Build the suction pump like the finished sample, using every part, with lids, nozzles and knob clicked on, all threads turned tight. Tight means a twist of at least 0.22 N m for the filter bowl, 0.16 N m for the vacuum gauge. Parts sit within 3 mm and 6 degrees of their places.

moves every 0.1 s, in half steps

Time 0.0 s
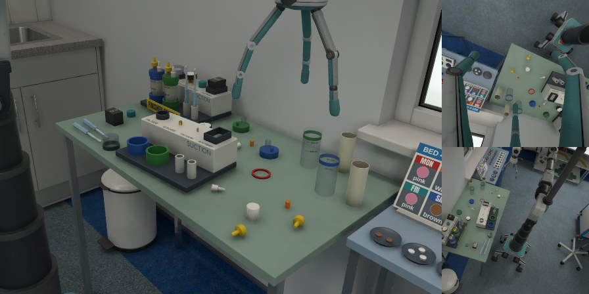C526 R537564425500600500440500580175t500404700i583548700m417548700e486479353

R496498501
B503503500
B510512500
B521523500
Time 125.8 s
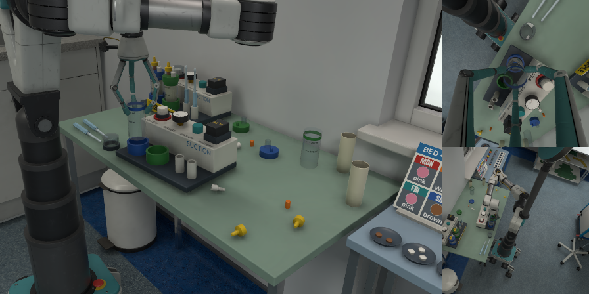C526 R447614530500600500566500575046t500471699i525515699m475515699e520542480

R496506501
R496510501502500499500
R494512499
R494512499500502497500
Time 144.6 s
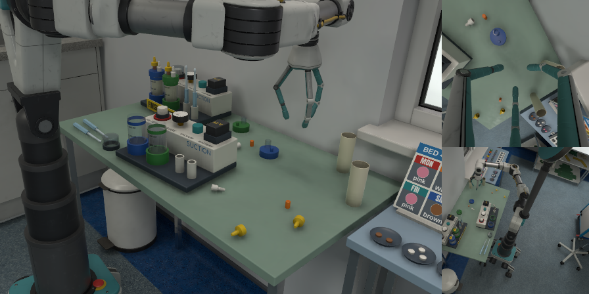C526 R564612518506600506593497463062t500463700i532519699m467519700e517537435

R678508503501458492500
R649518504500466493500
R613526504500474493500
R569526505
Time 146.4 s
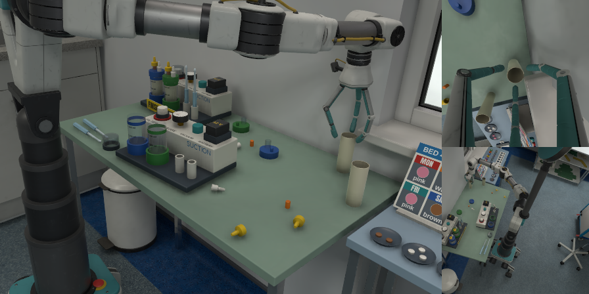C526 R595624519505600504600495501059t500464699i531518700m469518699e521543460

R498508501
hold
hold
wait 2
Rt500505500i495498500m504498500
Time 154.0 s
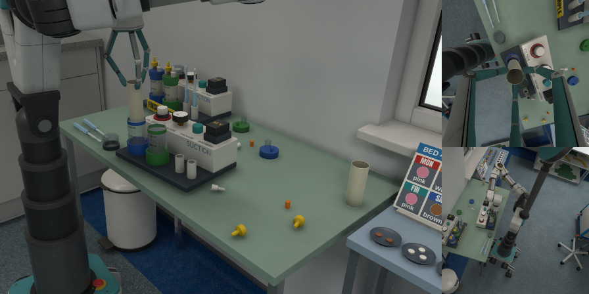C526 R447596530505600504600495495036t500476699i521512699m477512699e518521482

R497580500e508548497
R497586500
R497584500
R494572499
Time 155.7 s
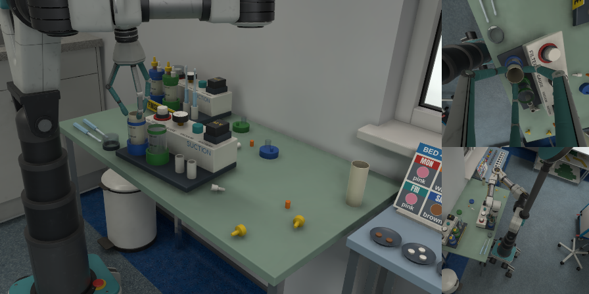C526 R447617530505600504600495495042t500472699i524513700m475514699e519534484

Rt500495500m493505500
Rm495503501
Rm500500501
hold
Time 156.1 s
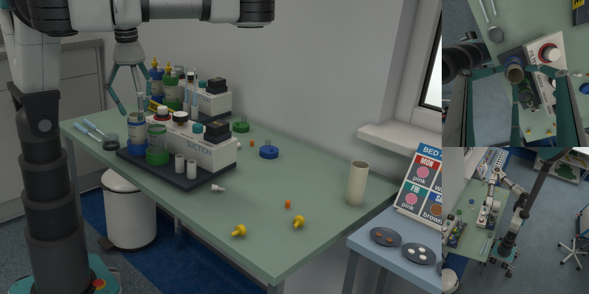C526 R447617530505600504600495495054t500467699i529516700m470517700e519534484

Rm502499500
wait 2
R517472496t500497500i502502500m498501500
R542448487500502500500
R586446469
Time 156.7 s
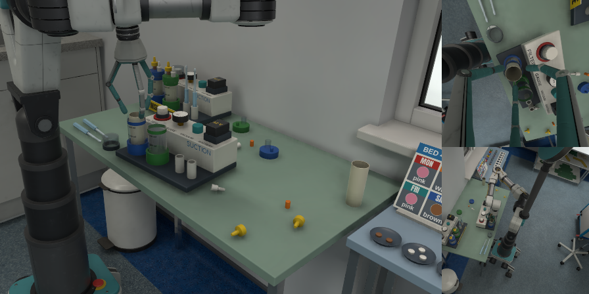C526 R449614529505600504600495495057t500465699i530518700m470517700e520532480

R625462452498504501500
R653480440498504501500
R667490432498506501500e471504269
R672496432498506501500
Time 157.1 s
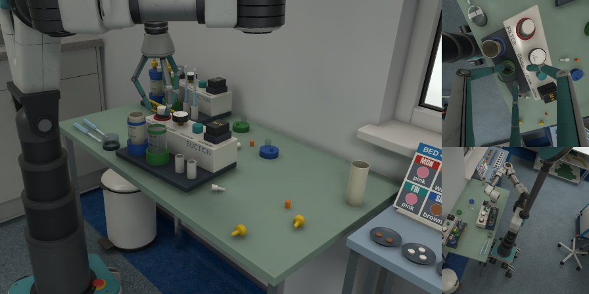C526 R470609522504600504600496492058t500464699i531518700m469518700e520530448

R672498432498506501500
R673498433498506501500
R673498433498506501500
R673496433498506501500
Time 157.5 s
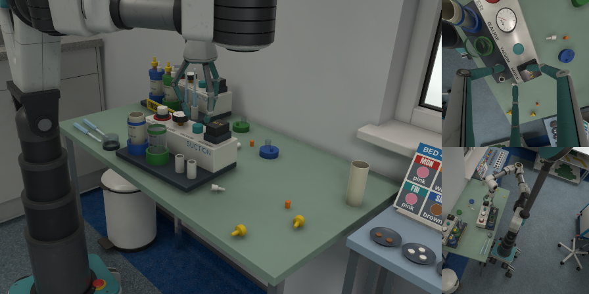C526 R497609511503600503599498489058t500464699i531518700m469518700e512532423

R673498433497508500500
R676496434497508500500
R676496434
R677496435497506500500
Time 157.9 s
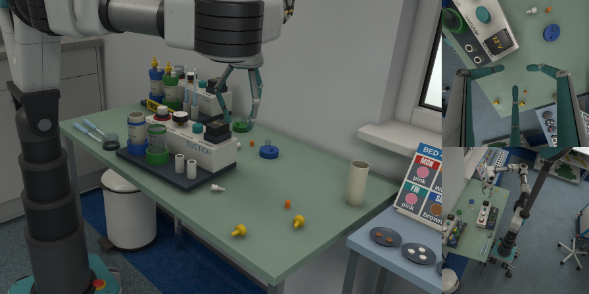C526 R525609501501600502599499485058t500464699i531518700m469518700e507533413

R674498435497506500500
R674498435497508500500
R674498435e514496520
R674496435499506498500e521490534
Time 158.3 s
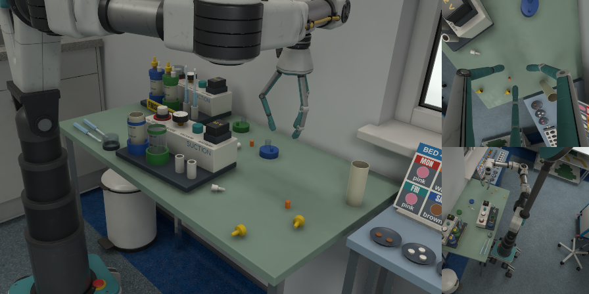C526 R552609491500600501598500482058t500464699i531518700m469518700e507534413

R674496435499506498500
R674496435499506498500
R666500438499506498500
R631522450
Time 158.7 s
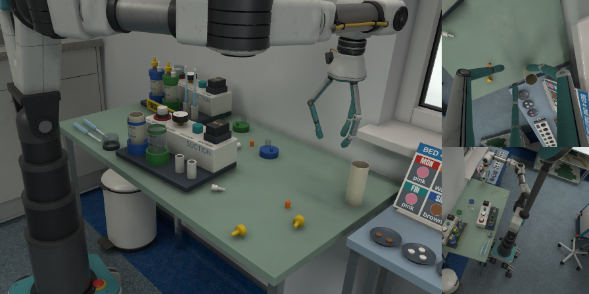C526 R579609481499600500598501479058t500464699i531518700m469518700e512533422

R588542465
R546546482
R520534491
hold
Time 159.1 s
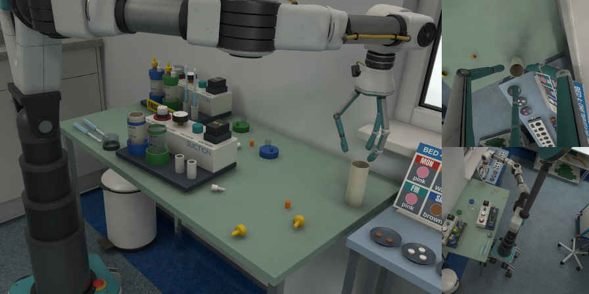C526 R591616476499600500597501478058t500464699i531518700m469518700e515535429

R500504500
hold
hold
R497512502
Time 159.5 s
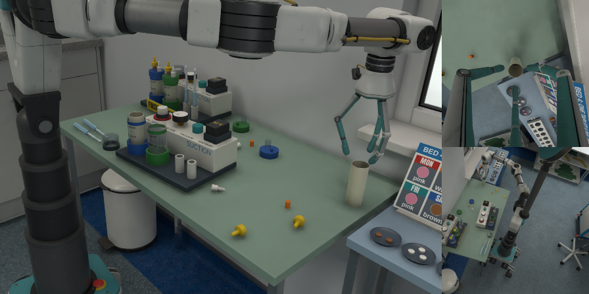C526 R592617476500600500598500478058t500464699i531518700m469518700e515535429

R497528502
R497542502
R496546501
R496532501
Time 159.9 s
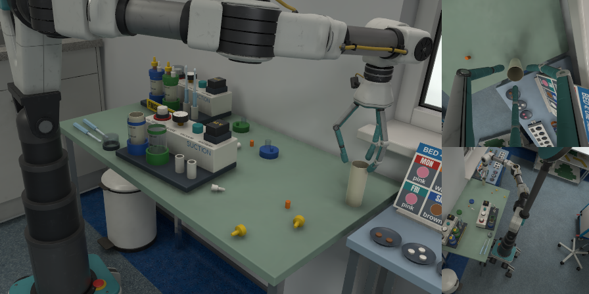C526 R592623476500600500597500478058t500464699i531518700m469518700e515538430

R496518501
R496504501500502500500
hold
hold
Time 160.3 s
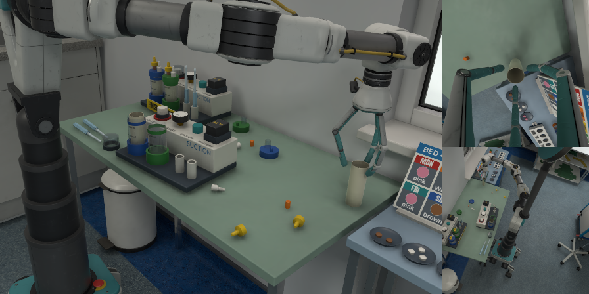C526 R591625476500600500597500477058t500464699i531518700m469518700e515539430

R496496501500500500500
Rt500502500i498498500m503499500
Rt500504500i496497500m505498500
Rt500504500i496497500m505497500
Rt500504500i495497500m505497500
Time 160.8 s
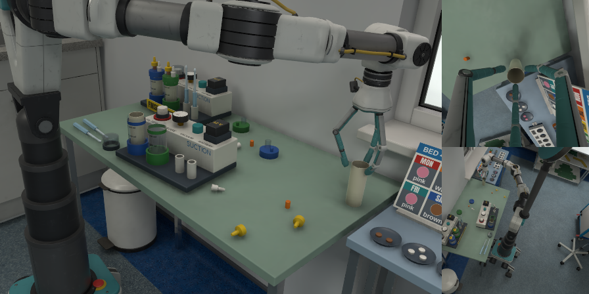C526 R591625476500600500597500477049t500468699i527515700m474515700e515539430

Rt500504500i495497500m505497500
Rt500504500i495497500m505497500
Rt500504500i495497500m505497500
Rt500504500i495497500m505497500
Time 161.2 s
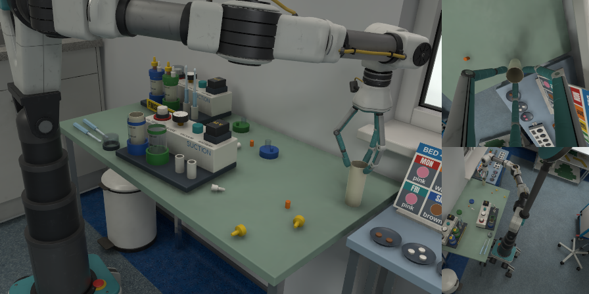C526 R591625476500600500597500477039t500473699i522512700m479512700e515539430

Rt500501500i498499499m502499499
Rt500504499i493496498m507496498
Rt500508498i489494496m512493496
hold
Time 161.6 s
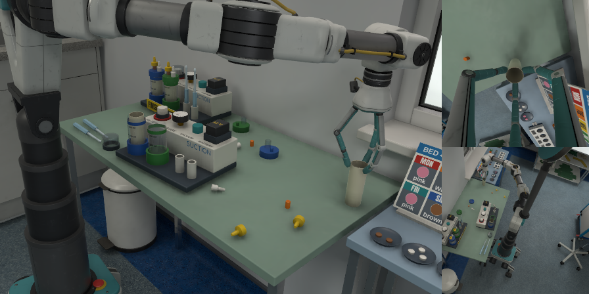C526 R591625476500600500597500477036t500474699i521512699m479512700e515539430

hold
hold
R494462502
R485426503
R450400515
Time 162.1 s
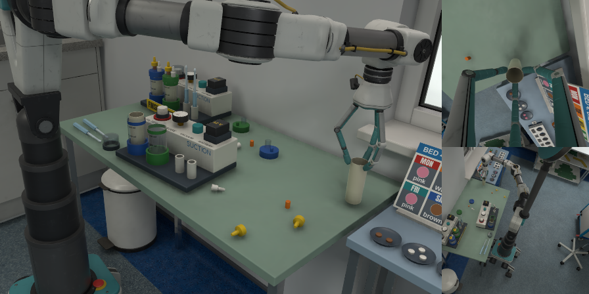C526 R591621476500600500597500477036t500474699i521512699m479511700e515537429

R406398526
R367412539
R343424548
R331434552e465484436
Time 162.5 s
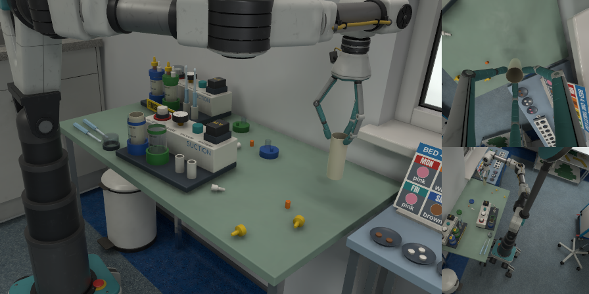C526 R575607481501600500597499477036t500474699i521512699m479511700e510533419

R327440552e471486447
R325442553e473488461
R325444553e478490469
R325444553
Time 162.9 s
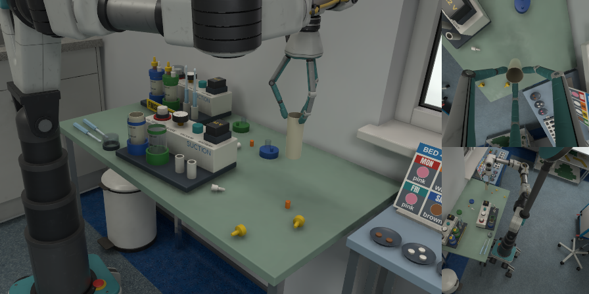C526 R549598490501600500597499477036t500474699i521512699m479511700e506530412

R325442553
R326442551
R326442551
R327444552
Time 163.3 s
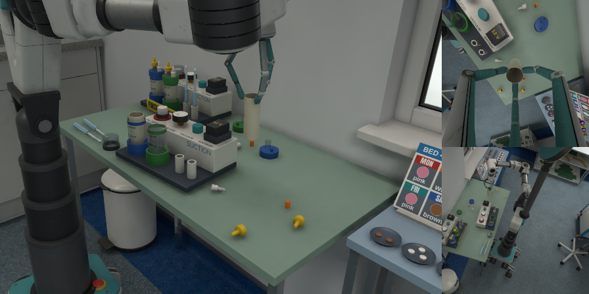C526 R523590498501600500597499477036t500474699i521512699m479511700e506528412

R327442552e521470544
R327442552e526462555
R327444552e531456569
R326444551e532448588
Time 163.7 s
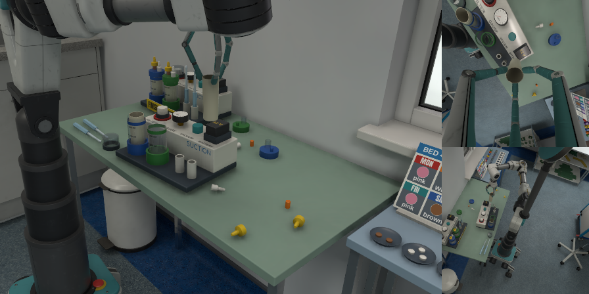C526 R497581506501600500597499477036t500474699i521512699m479511700e510523420

R327452552e533444604
R336484548e530452613
R352524542e527470613
R391562529t500508498i491494498m511495497e521496586
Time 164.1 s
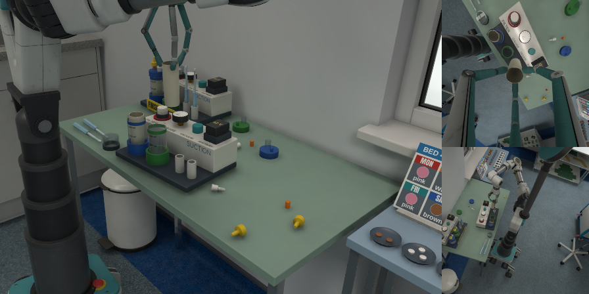C526 R472577514501600500597499477036t500474699i521512699m479511700e515514439

R434580517
R469568507
R487544502
R493522500t500507498i489493496
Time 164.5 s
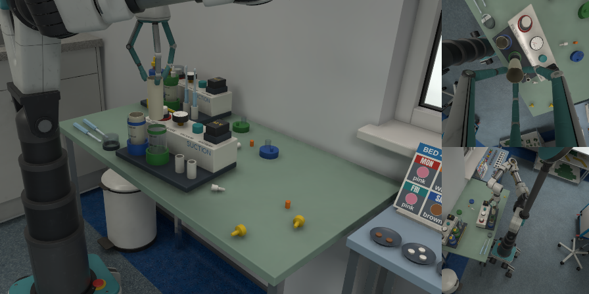C526 R464587516500600500597500477036t500474699i521512700m480512700e518516447

R496508501
hold
hold
Ri490494497m511494496
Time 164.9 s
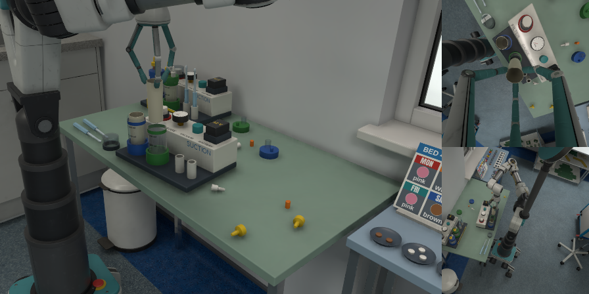C526 R463589516500600500597500477036t500474699i521511699m480512700e518517447

hold
hold
R496502501499500498500
R496506501
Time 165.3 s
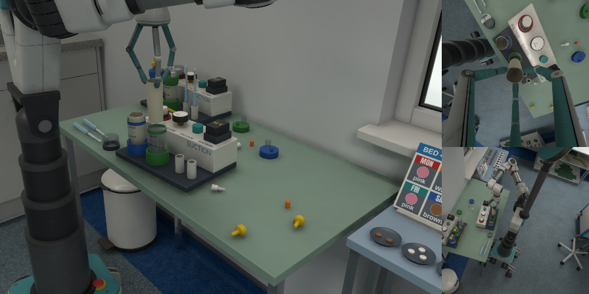C526 R463589516500600500597500477036t500474699i521511699m480512699e518517447

R494510499
R497512500499500498500i489495497m510494497
R497512500
R497512500
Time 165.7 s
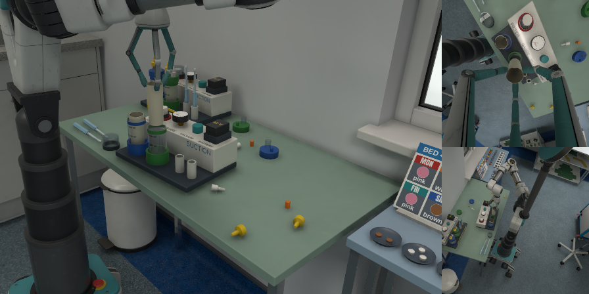C526 R463591516501600499597499477036t500474699i521512699m480512699e518518448

R496512501
R496512501
hold
hold
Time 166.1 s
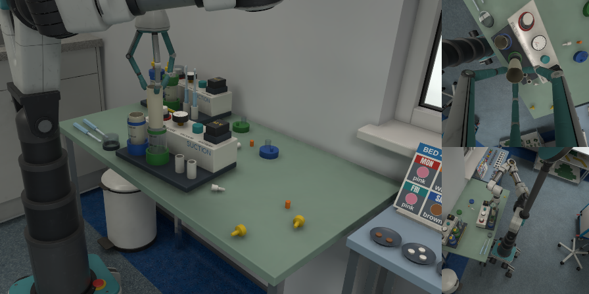C526 R463593516501600499597499477036t500474699i521512699m480512699e519519448

hold
hold
R496522501
R497546500
R497570500
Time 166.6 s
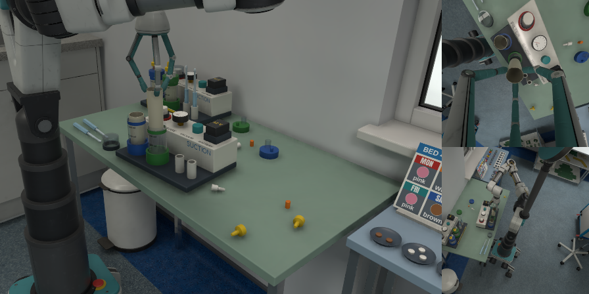C526 R463596516501600499597499477036t500474699i521512699m480512699e519520449

R497582500e503542500
R497588500e504542502
R496586501
R496574501
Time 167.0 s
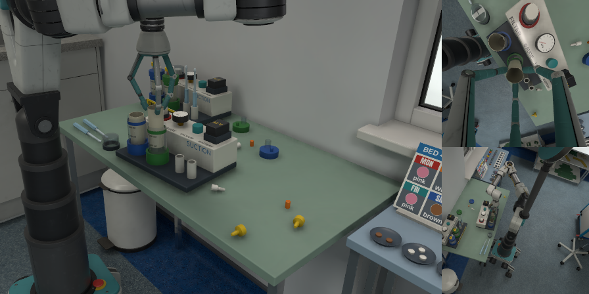C526 R463609516501600499597499477036t500474699i521512699m480512699e520527450

R497556500
R497534500
hold
R496506501
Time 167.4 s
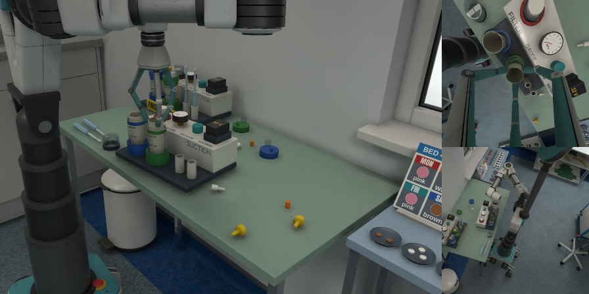C526 R463617516501600499597499477036t500474699i521512699m480512699e520531451

hold
hold
Rt500505499i493495498m508495498
Rt500502500i498498500m503498500
Rt500499500i501500500m499500500
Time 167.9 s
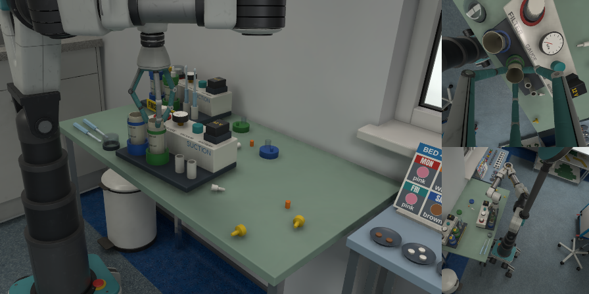C526 R463617516501600499597499477036t500474699i521512699m479512699e520531451

Rt500499500i501501500m499501500
Rt500498500i502501500m498501500
Rt500498500i502501500m498501500
Rt500494500i507504500m494504500
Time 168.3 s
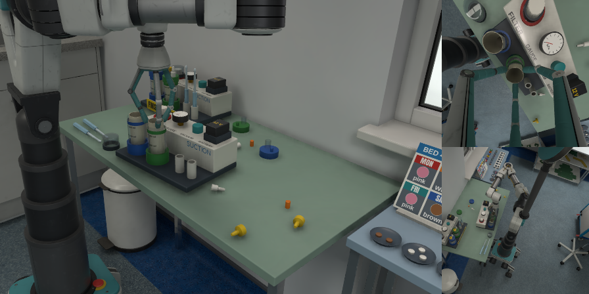C526 R463617516501600499597499477041t500471699i522513699m477513700e520531451

Rt500496500i508505500m494504500
Ri508505501
Rm498501500
Ri500500501
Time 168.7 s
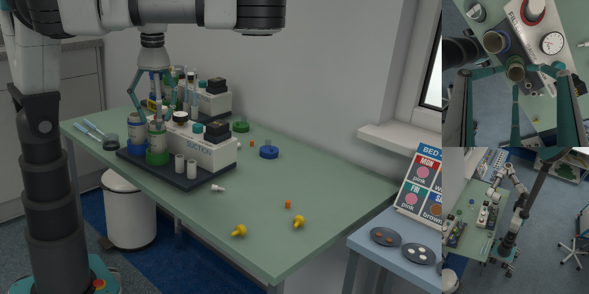C526 R463617516501600499597499477055t500467699i530518700m471517700e520531451

Ri498499500
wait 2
R516470506t500494501i504502500m495503500
R539448514499502498500t500488501i509505500m490506500
R587446530500504500500t500489500m491505500
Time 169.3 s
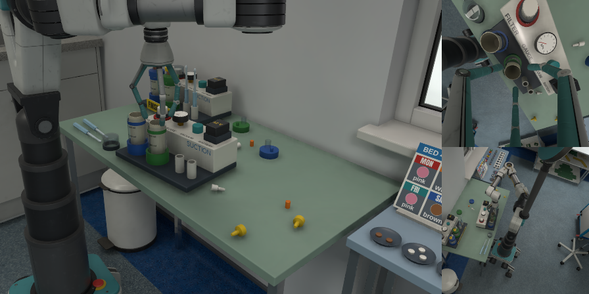C526 R467613517501600499597499477070t500458700i535520700m464521700e520530449

R626464541500506500500e488484438
R659484550500510500500
R673494553500510500500
R677500555502512499500
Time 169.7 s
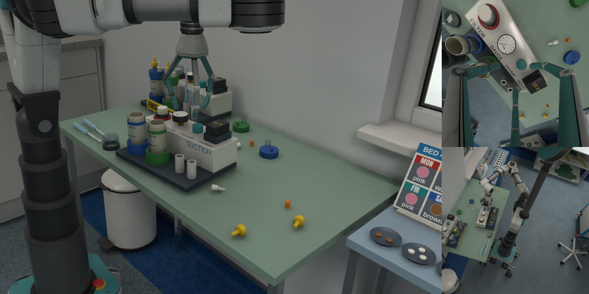C526 R490610524500600499596500472076t500455699i538522700m462522700e518528442

R677502555502512499500
R679502554502512499500e504508512
R679504554502512499500e506502530
R676516553502512499500
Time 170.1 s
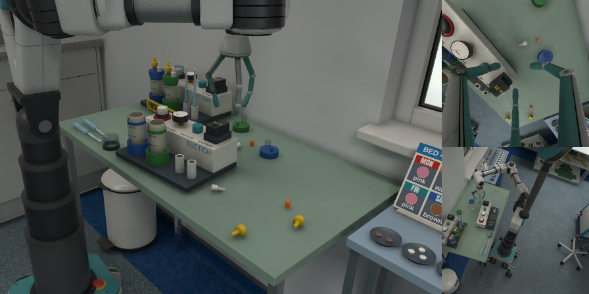C526 R518611532499600499594501466076t500455699i538522700m462522700e519529444

R667534552500512497500
R643574544500510497500
R614608535
R574622522
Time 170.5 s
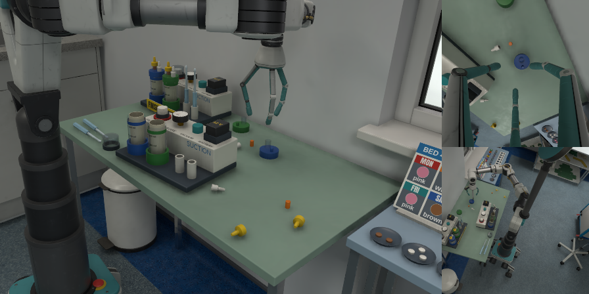C526 R539619539499600499592501462076t500455699i538522700m462522700e521533453

R540616511502502496500
R513584505
R501552502
hold
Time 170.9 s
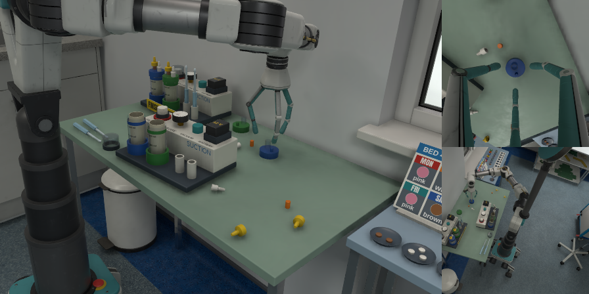C526 R544635540500600500592500461076t500455699i538522700m462522700e521540457

hold
hold
hold
hold
R498512501
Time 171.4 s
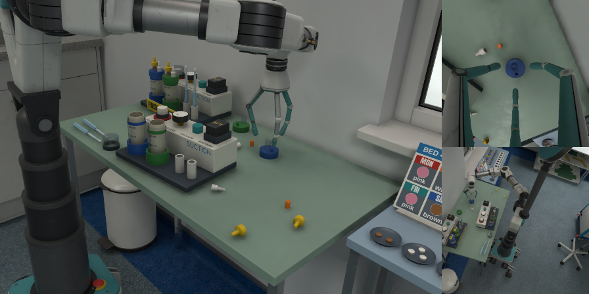C526 R544636540500600500592500461076t500455699i538522700m462522700e521541457

R498528501
R496544501
R496552501
R496554501
